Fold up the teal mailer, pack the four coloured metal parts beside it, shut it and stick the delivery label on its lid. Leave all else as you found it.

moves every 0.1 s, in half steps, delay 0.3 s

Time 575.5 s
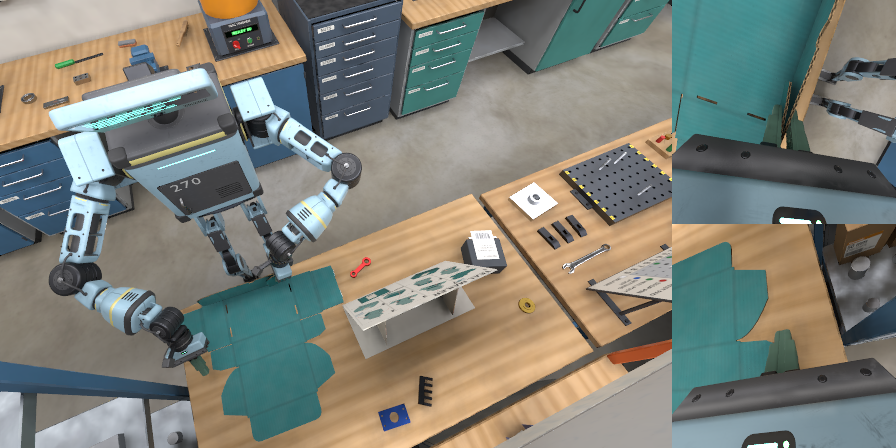C560 R381778276533576444408512463000e294723339 L432774354477597489457500590008e497703415

R532462517520498510500 L500504500503498497500
R536484523522498515500 L498504499503500493500
R538506529524496521500 L496504498505500489500
R543510526524496521500 L494504498505500487500
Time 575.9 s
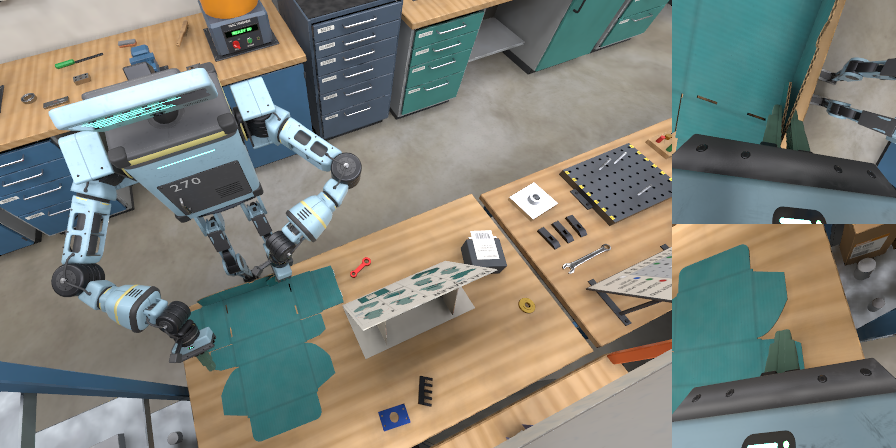C560 R388771279531578446408511463000e299719336 L432774354477597489456499590008e497703414

R550508525519498517500 L496504498505500487500
R551514523510500513500 L496506498504500491500
R550520521503500510500 L498506499502500494500
R546528519500500506500 L500504500503500497500
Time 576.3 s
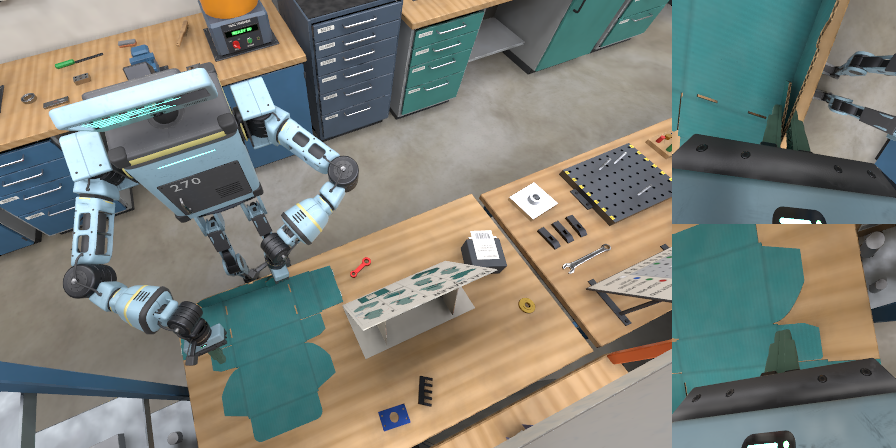C560 R396770284521590462408506462000e314715333 L431775354484598492456500590008e495702411

R541536517 L500504500
R533546514e538514513
R521542511
R494500500
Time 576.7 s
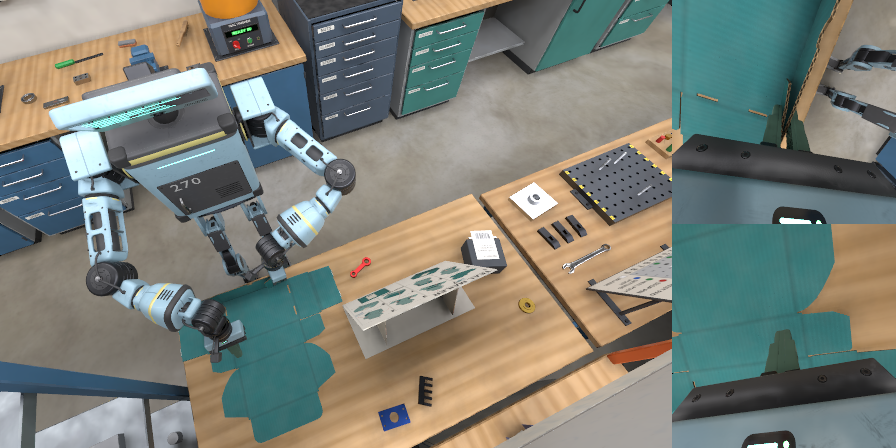C560 R408774289514593466407501462000e328716335 L431775353488599494456500590008e493702408

R468456489498498499500
R451440487499490502500
R445448492502480505500
R444454501502472505500
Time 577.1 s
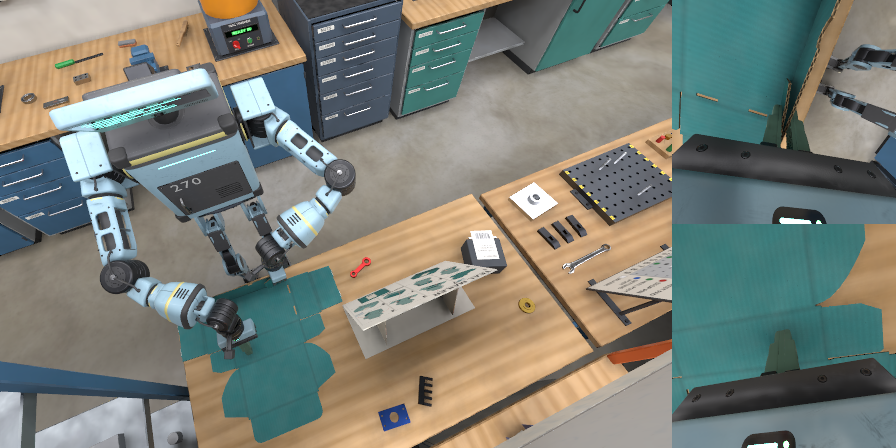C560 R411780291514593466407500462000e333718337 L431775353489599495456500590008e492702408

R446460510501466507500
R452470523501464509500e439476490
R458478533499466508500e446478495
R465484544499466508500
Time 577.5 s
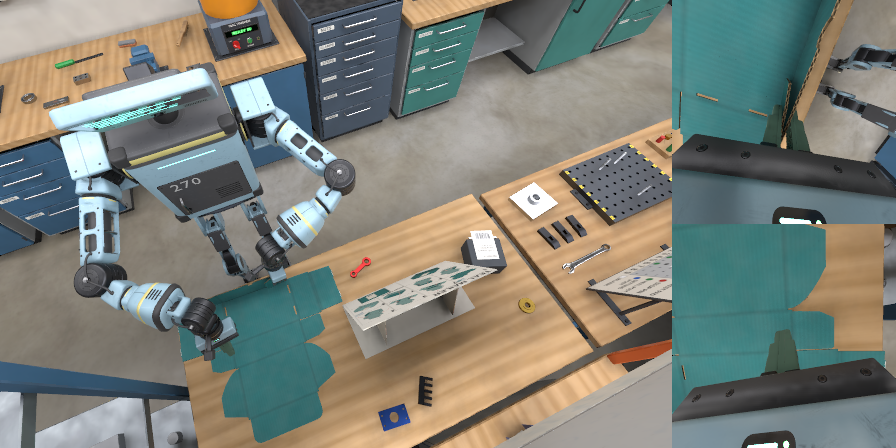C560 R400768290516593468413498450000e318713333 L431775353489599495456500590008e492702408

R471488551499466508500
R472494553499466508500
R473494550499468508500
R483494530500480506500
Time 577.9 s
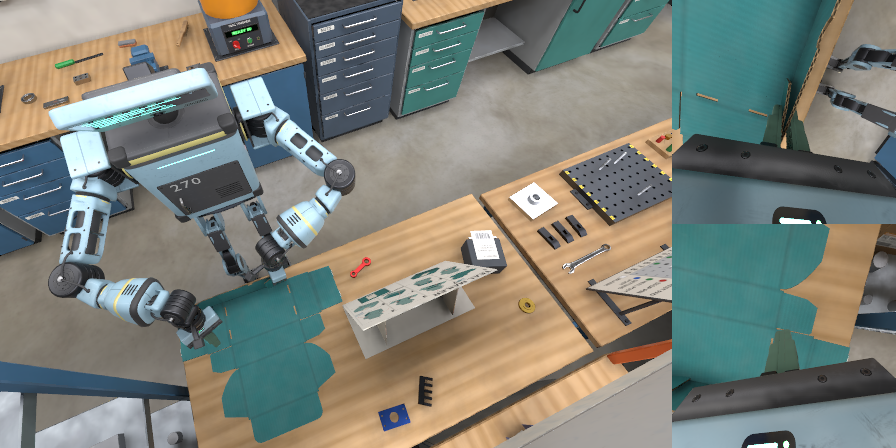C560 R390762297519594471430492429000e306709332 L431775353489599495456500590008e492702408

hold
hold
hold
hold
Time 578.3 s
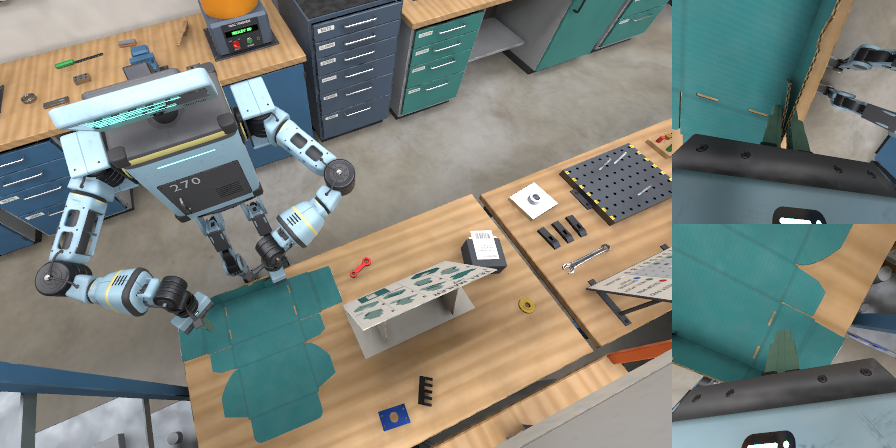C560 R385761307519595474448488416000e299708332 L431775353489599494456500590008e492702408

R500500500
hold
R500498500
hold
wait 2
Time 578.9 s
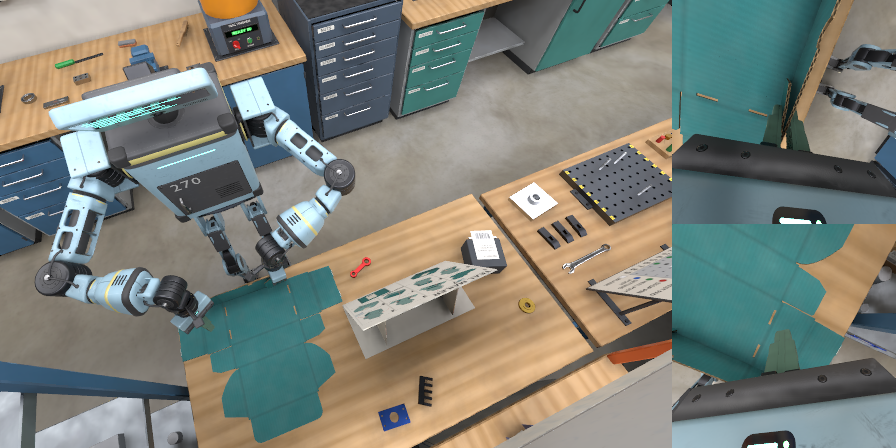C560 R385761307519595475448488415000e299708332 L431775353489599495456500590008e492702408

R495502481497512490500 L499502502499498502500
R489502463494524482500 L501502503498498504500
R485502457493528480500 L501500503498498506500
R485500457493528480500 L503498503498498506500
R485500457493528480500 L504498502498498506500
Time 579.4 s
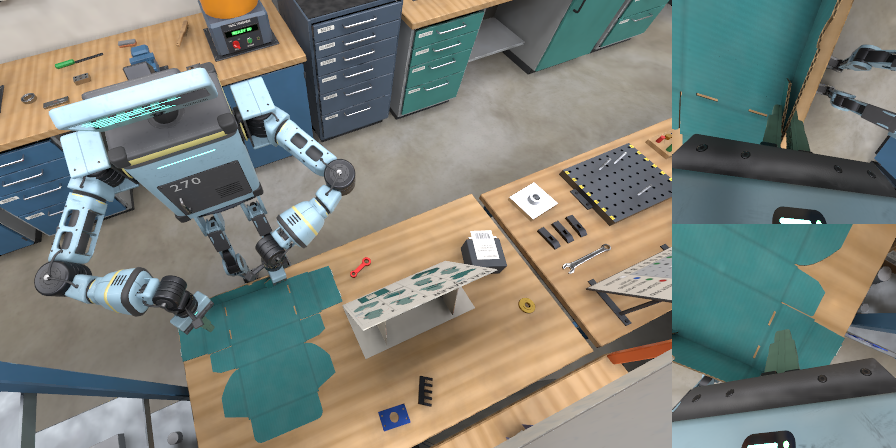C560 R385761305521594473445489417000e298708332 L431775353488599494456500590008e493702408

R487502458493526480500 L502498501499498508500
R485502457493528480500e480506507 L502498501499498508500
R485502457493528480500 L502498501498498506500
R484500459492528482500 L501498503498496506500
